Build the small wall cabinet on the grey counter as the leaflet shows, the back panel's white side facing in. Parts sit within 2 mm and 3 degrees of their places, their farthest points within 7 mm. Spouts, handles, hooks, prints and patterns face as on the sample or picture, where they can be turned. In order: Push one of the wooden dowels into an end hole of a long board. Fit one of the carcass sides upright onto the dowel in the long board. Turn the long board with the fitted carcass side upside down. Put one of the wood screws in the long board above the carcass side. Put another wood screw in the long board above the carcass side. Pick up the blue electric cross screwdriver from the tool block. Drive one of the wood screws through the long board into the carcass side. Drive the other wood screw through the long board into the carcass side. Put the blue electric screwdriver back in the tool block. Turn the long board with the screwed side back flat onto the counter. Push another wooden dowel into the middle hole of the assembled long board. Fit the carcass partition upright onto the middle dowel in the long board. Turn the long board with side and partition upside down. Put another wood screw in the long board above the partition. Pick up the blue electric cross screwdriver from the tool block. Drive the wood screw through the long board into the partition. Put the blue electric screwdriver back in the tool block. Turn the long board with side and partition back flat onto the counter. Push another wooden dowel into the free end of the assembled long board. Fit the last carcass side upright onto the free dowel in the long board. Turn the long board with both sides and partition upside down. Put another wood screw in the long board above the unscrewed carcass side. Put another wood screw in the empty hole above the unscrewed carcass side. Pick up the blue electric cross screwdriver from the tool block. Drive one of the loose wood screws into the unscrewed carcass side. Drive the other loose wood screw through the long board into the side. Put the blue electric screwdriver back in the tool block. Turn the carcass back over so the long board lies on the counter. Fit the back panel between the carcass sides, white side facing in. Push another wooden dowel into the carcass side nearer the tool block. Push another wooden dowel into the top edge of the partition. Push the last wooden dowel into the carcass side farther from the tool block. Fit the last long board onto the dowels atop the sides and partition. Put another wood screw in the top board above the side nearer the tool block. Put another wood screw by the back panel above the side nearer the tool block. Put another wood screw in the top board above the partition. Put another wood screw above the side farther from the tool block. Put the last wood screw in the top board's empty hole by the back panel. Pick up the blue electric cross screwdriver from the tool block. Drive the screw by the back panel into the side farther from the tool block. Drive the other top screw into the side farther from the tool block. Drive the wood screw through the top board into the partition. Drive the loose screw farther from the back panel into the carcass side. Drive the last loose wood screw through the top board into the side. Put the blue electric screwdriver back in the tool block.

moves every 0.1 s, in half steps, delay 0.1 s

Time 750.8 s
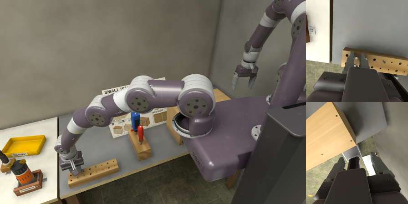C535 R619635476500600500600500507080e620522436 L404703393494599514593500538020e456597377

L502498500500500500480
hold
hold
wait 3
L504492499
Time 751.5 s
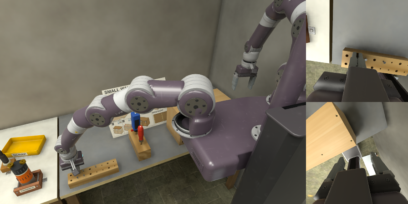C535 R619635476500600500600500507080e620522436 L404703393494599514593500538006e456597377

L504486499
L502478500
L502472500
L501464498
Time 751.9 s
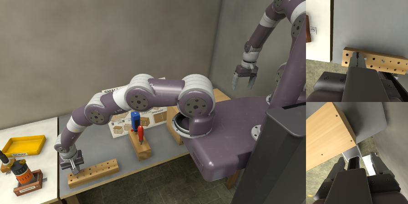C535 R619635476500600500600500507080e620522436 L404701393494599514593500538006e455594377

L504460499
L507452502
L510444508
L522436521502496500500
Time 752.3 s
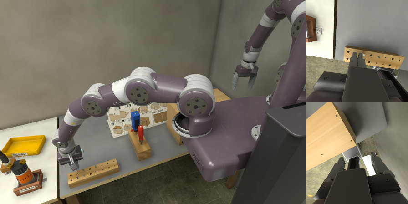C535 R619635476500600500600500507080e620522436 L404693393493599514593501538006e454584378

L537430540502494500500
L554426559500492498500
L568424572500490498500
L575426576500488498500
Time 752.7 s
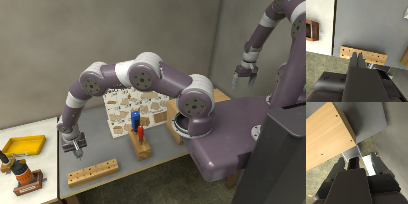C535 R619635476500600500600500507080e620522436 L411679402493599514591501542006e457566383

L578426573500488498500
R501498498 L582426572501490498500
L585428567501490498500
L593428565501488498500
